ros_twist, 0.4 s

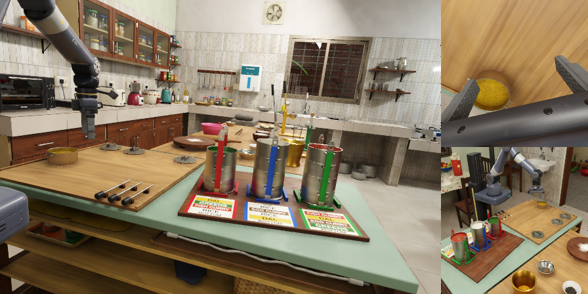R 539 -7 131, 0 0 -100, -79 -62 1, 110. Base. Camera -318 -499 316, 98 3 -22, 5 -99 9

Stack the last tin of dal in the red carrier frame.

twist: {linear: {x: 0.038, y: 0.212, z: -0.064}, angular: {x: 0.01, y: -0.01, z: -0.05}}
gripper: {position: 0.110}
cmd_vel: {linear: {x: 0.000, y: 0.000}, angular: {z: 0.000}}
